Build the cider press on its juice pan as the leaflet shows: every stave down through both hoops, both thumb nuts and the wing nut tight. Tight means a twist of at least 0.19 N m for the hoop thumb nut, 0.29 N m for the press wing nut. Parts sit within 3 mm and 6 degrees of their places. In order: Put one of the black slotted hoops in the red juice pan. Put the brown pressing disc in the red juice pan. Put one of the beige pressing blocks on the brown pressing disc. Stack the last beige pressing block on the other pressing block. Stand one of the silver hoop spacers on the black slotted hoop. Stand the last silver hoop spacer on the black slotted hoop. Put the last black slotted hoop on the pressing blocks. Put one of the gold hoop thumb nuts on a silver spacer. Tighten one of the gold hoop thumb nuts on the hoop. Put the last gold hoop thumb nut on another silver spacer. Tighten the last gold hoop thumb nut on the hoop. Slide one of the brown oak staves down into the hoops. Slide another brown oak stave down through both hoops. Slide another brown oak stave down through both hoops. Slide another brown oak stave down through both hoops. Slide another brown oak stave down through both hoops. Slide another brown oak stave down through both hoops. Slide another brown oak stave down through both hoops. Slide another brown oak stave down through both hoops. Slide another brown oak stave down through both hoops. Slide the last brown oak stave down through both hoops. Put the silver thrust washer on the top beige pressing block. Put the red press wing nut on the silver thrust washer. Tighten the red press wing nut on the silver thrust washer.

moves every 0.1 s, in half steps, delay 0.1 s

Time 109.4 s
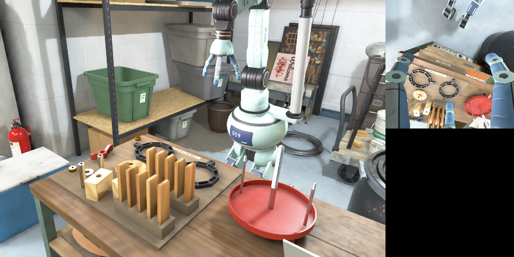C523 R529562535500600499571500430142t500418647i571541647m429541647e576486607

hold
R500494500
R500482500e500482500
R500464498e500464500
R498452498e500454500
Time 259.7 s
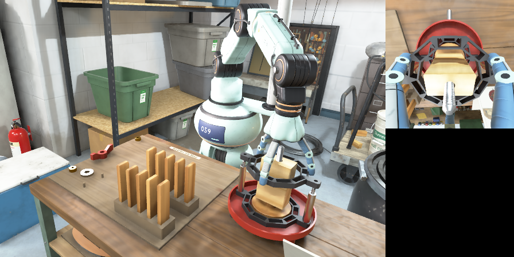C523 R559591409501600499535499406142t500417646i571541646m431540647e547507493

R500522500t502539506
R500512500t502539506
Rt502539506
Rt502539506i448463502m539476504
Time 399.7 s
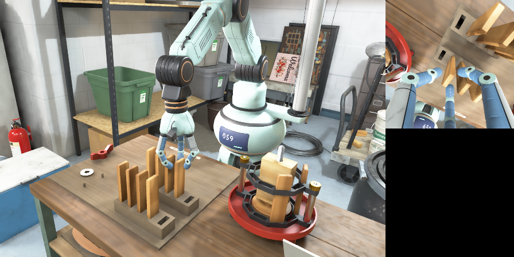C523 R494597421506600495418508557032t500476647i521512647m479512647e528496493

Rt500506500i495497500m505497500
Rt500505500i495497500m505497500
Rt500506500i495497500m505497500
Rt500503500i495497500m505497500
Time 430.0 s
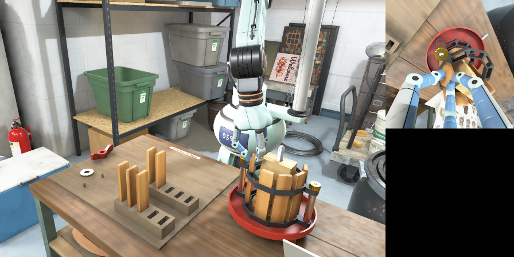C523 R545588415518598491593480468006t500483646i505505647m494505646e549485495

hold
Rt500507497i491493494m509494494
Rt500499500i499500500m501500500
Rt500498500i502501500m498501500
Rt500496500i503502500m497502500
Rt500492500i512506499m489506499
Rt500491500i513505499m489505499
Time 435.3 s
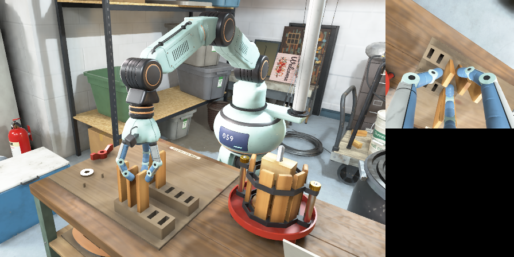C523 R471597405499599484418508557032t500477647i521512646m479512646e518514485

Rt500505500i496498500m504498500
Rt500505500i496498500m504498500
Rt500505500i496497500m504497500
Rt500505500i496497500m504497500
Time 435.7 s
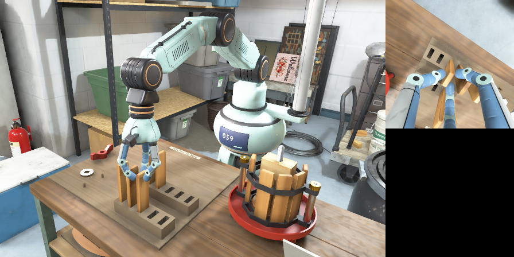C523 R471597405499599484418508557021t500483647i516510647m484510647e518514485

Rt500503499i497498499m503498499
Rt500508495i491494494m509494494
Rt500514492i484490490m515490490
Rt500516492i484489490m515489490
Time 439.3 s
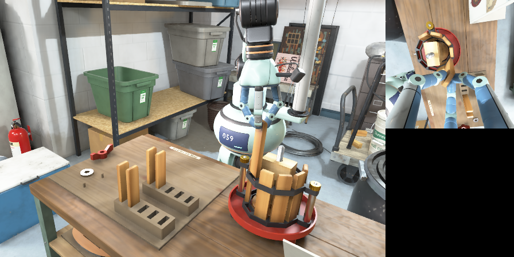C523 R542560406512599489404509472007t500485646i506508643m493508643e550484497

R500516500
hold
R500502500
R500500500
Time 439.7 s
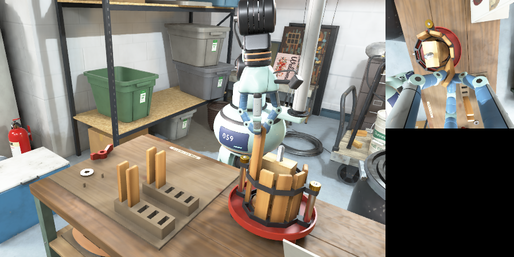C523 R542563405513599489405509472007t500485646i506508643m493508643e550485496

hold
hold
hold
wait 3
R500524500
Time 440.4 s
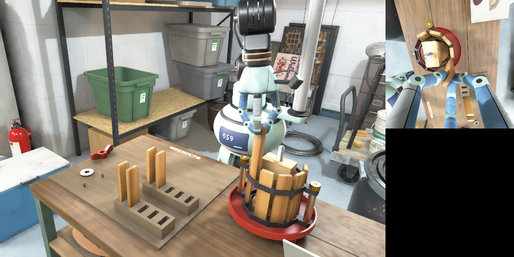C523 R542563406513599489405509472007t500485646i506508643m493508643e550485496

R500548502
R500566502500500502500
R500572500
R500568500
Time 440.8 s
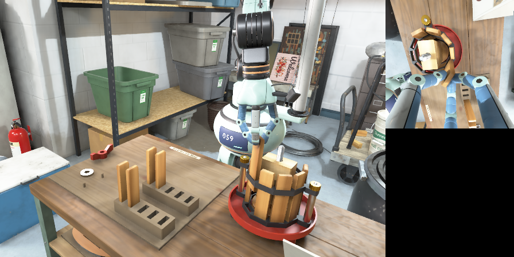C523 R542572406512599489404509472007t500485646i506508643m493508643e550486494

R500558502
R500544502
R500532500502500496500
R500520500503500488500
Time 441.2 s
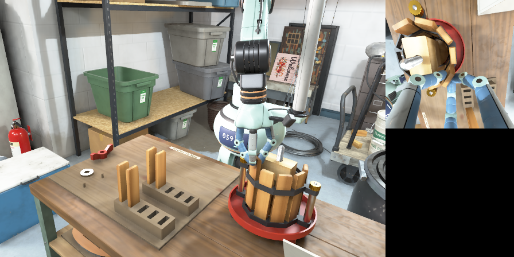C523 R542585406512599489404509472007t500485646i506508643m493508643e549489491

R498512500505500480500
R496508500505500478500
R496510500505500478500
R500506500503500486500i491490493
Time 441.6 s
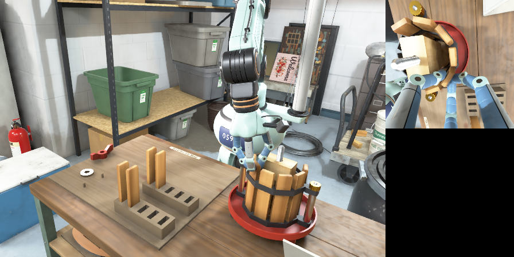C523 R542588406524597493406521472008t500485647i506508643m494508643e545493488

hold
hold
hold
R498500500i491491494m509491494
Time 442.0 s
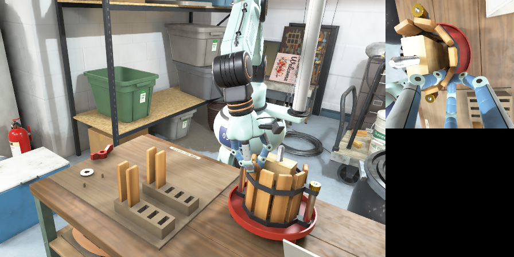C523 R542589406529596494407526473008t500484647i506508643m494508642e544495487

R496500500t500511494i496494497m504494497
Rt500501497i506500501m494500501
Rt500494500i512504504m488503504
Rt500494500i513504504m487504504
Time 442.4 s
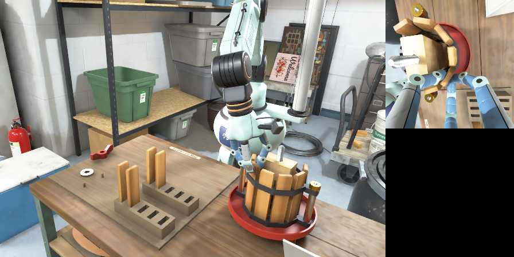C523 R541589405529595494408526473011t500483646i508508643m492508643e543495487

Rt500494501i511503503m489503504
Rt500498500i505501501m495501501
Rm499500500
R500498500
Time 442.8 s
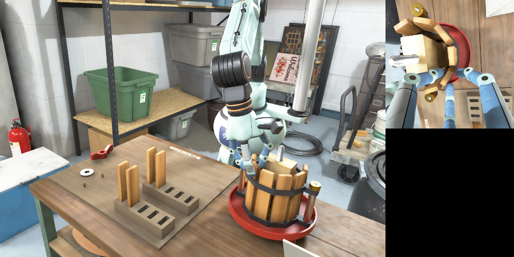C523 R541589406529595494408527473030t500477647i520511647m480511647e543495487

R498482502
R490464504502502500500
R471454513504508500500
R449454524504514502500
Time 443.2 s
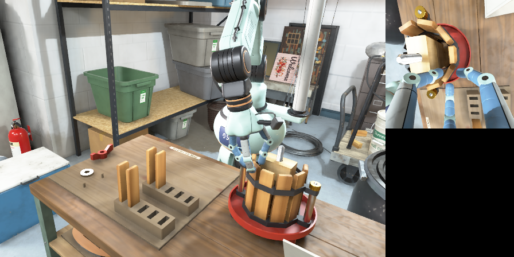C523 R540584406529595494407527474030t500477647i520511647m480511646e543493489

R424460534506520504500
R408466542508526506500
R402474545508528506500
R400478547508530506500
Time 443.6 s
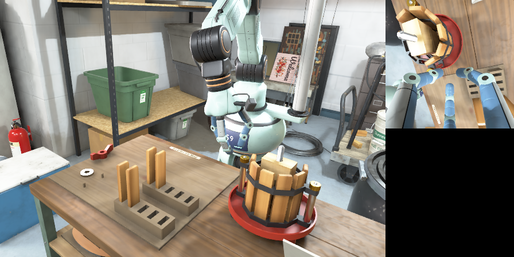C523 R525576413526596494404525489029t500477647i520511647m480511646e538490494

R398488547510534506500
R396500547510538508500
R400518545510544510500
R406534543510548510500
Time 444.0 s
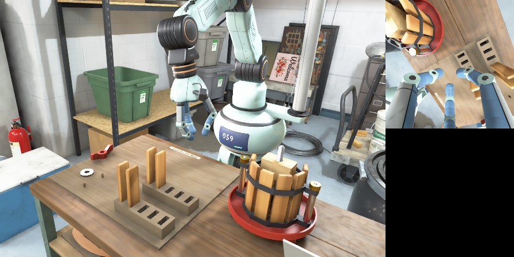C523 R499574424518598494404519519029t500477647i520511647m480511646e529489500

R420546538510548510500
R437548529508542510500
R455540520504532508500
R471530515502522506500
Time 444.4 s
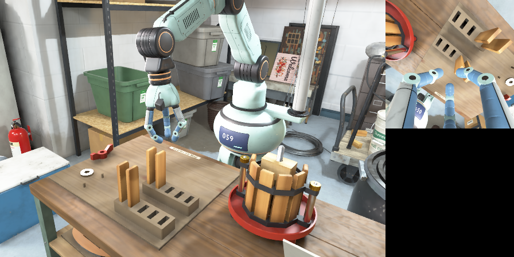C523 R482584431510599495415511551029t500477647i520511647m480511646e523492500

R486516507502512504500
hold
hold
hold
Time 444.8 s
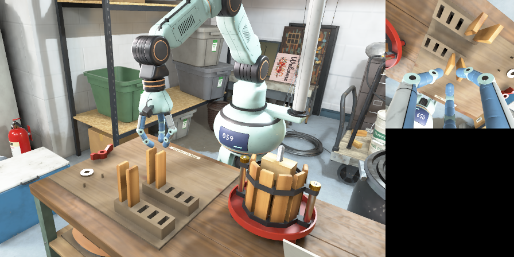C523 R479587432508600495419509558029t500477647i520511647m480511646e523492500

R500522500t500496500i504502500m496502500
R500542498
R500548498500498500500
R502542500i501501500
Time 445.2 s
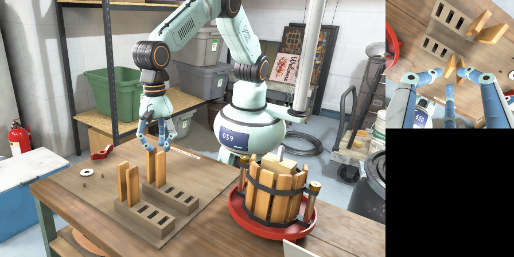C523 R479591432507600495419509558035t500474647i522513647m478513646e522494499

R502524500
R500506500500500502500
hold
hold
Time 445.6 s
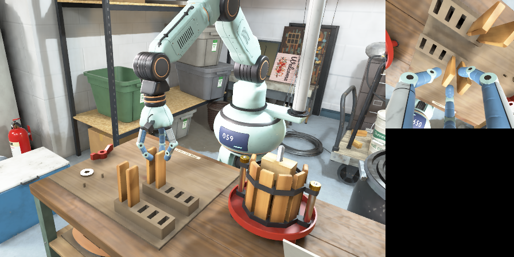C523 R479597432507600495418508557038t500473647i523514647m477513647e521496498

Rt500505500i495497500m504498500
hold
Rt500505500i495497500m504498500
Rt500505500i495497500m504498500
